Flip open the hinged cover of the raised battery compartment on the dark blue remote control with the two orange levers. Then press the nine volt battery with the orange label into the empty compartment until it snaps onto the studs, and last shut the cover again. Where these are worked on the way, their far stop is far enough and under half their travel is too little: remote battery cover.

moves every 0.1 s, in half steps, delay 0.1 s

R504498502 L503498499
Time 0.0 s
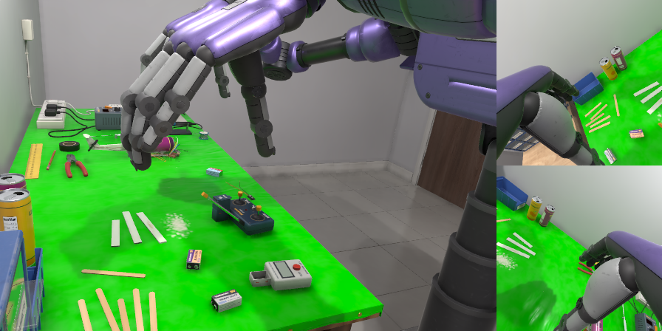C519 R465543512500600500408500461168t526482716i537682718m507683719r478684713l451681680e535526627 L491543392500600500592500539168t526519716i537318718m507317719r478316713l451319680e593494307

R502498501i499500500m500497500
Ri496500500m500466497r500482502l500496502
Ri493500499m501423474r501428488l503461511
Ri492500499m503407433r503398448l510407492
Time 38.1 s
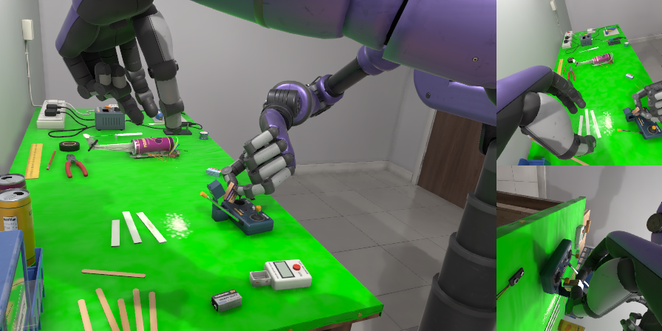C519 R501591464428550452555498416001t530561695i532598698m511579610r483575597l461573589e577560638 L466538414529593522567496426073t527468717i541369719m511368719r483429615l463432604e577496335

hold
R500500500
R497502496498500504500
R496504495498502504500
R496502495498502504500
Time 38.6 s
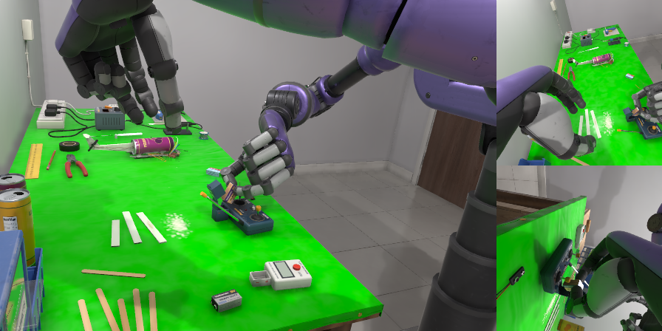C519 R500592464428549451555498416001t530561695i532598698m511579610r483575597l461573589e577560638 L466538414529593522567496426073t527468717i541369719m511368719r483429615l463432604e577496335

R496502495498502504500
R496504495e492522477
R496504495e486518479
R495504497e483512482
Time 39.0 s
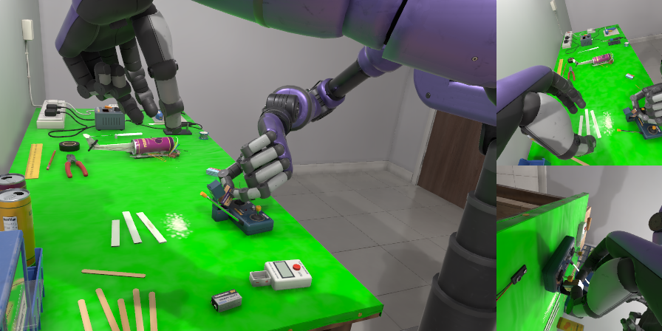C519 R499593463426547452554498416001t530561695i532598698m511579610r483575597l461573589e578564636 L466538414529593522567496426073t527468717i541369719m511368719r483429615l463432604e577496335

R496506498e482508483
R496506498504500493500e469508477
R493502496509500484500e452506467
R492496493511498479500e436504459
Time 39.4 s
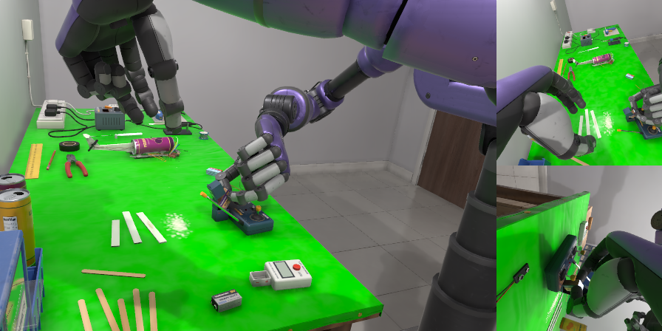C519 R497595462428551453554498416001t530561695i532598698m511579610r483575597l461573589e577565635 L466538415529593522567497426073t527468717i541369719m511368719r483429615l463432604e577496335

R494494494515498476500e432504454
R497494496515500476500e433502455 L504498500
R495494497511500479500
R496498498510500481500
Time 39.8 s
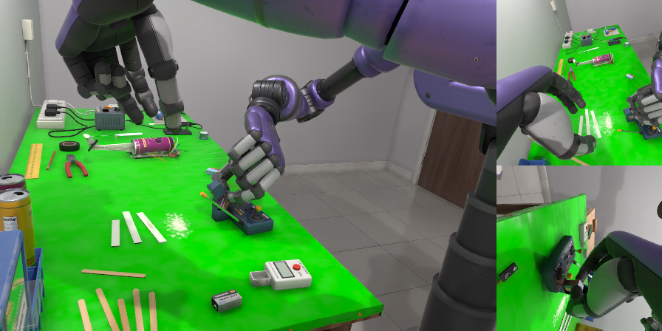C519 R496595461437566459554498416001t530561695i532598698m511579610r483575597l461573589e566564628 L466538414529593522567497426073t527468717i541369719m511368719r483429615l463432604e577496335

R495498497510500481500
R495502497510500482500
R494504494510500482500
R495506497508500486500
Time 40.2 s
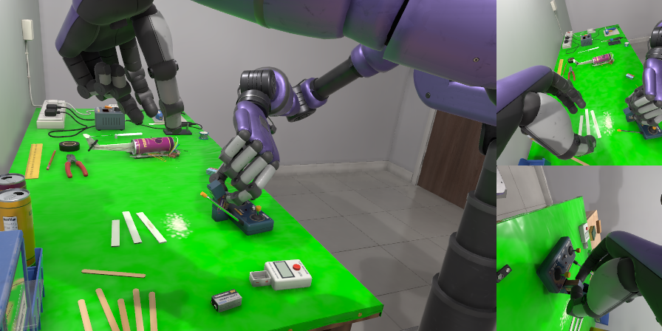C519 R496597461447577465554498416001t530561695i532598698m511579610r483575597l461573589e556563622 L466538414529593522567497426073t527468717i541369719m511368719r483429615l463432604e577496335

R495506497507500488500
R496508498506502489500t502514494
R496506498504502493500
R500508500503500495500
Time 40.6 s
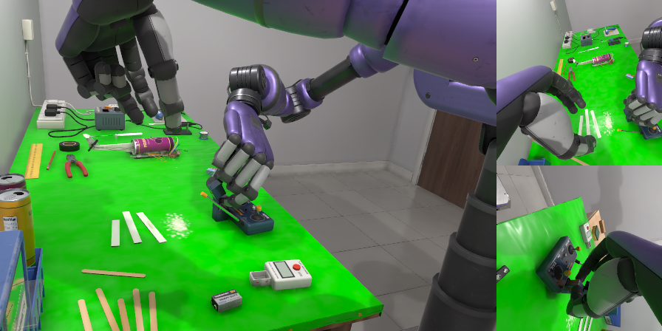C519 R495599460455584469553497415001t530562695i532598698m511579610r483575597l461573589e551563617 L466538414529593522567497426073t527468717i541369719m511368719r483429615l463432604e577496335

R500508500502500496500
R500508500
R502508501
hold
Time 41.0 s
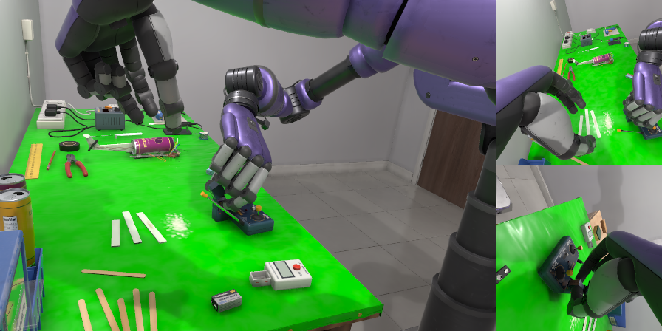C519 R494601460457585470553497415001t530562695i532598698m511579610r483575597l461573589e550564615 L466538414529593522567496426073t527468717i541369719m511368719r483429615l463432604e577496335

R502506501
hold
hold
R502500501t502509497i501491496
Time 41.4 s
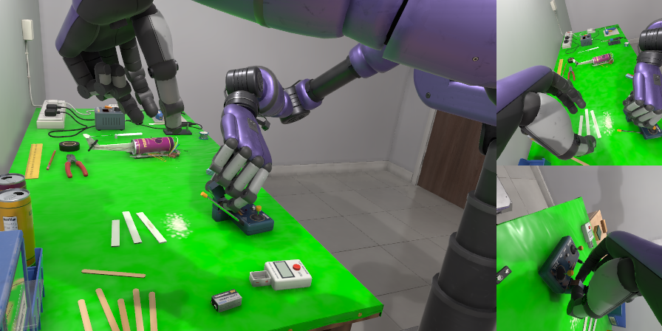C519 R494601460457585470553497415001t529561695i532598698m511579610r483575597l461573589e550564615 L466538414529593522567496426073t527468717i541369719m511368719r483429615l463432604e577496335

R502496501t500502499i500498499
Rt500499500i500501500
R504494502t500498500i500502500
R509488505t500497500i500503500
R516480509t500497500i500504500
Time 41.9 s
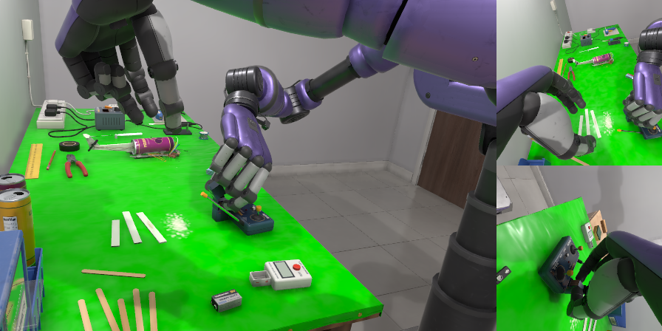C519 R495601460457585470553497415004t529559695i531600698m511579610r483575597l461573589e550564615 L466538414529593522567496426073t527468717i541369719m511368719r483429615l463432604e577496335

R523470512t500497500
R524462515t501500500i499504500m500498507r500497506l501498506
R518460512t500502500i499503500m500497512l501498505
R510464507m500497513r500497512l502497510
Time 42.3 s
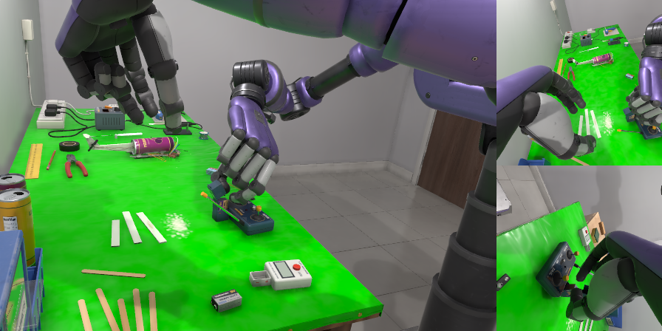C519 R499595462456585470553497415009t529556695i531604698m511578611r483574599l461573590e550561618 L466538414529593522567496426073t527468717i541369719m511368719r483429615l463432604e577496335

R504478502t500501501m500500510r500498509l501499506
Rm500501508r500500506l500501505
Rm500500504r500500504l500500503
Rm500500503r500500504l500500503
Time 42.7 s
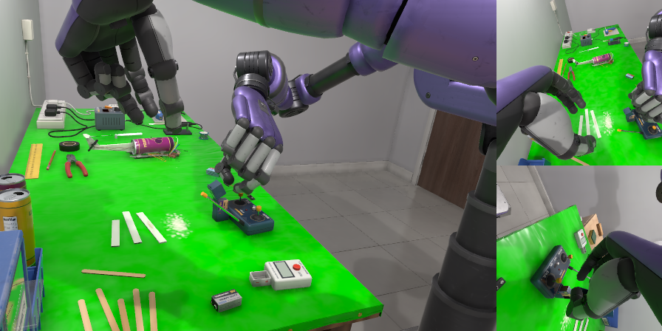C519 R500590463456585470553497415007t529558696i530607698m511576626r483571611l462570599e549559619 L466538414529593522567496426073t527468717i541369719m511368719r483429615l463432604e577496335

R502496501t500504500i500495500m500500502r500499504l501498504
R496482498505502498500t500505500
R488468493514504496500i501494500e449504438
R473456483515504497500t500503500i501494500
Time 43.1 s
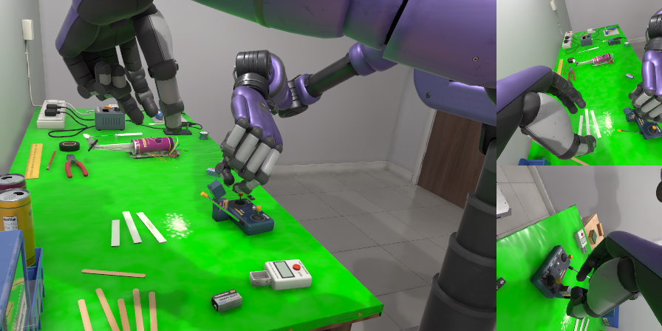C519 R499589463457585471553498415002t529561696i530603699m511575629r483570615l462569604e547559618 L466538414529593522567496426073t527468717i541369719m511368719r483429615l463432604e577496335

R461454475513506500500t500502500
R453470470504504509500t500503500
R449490468492502519500t500499499i500498499
R458512473488500518500t500502499i500496498m499501499r500500498l501500499
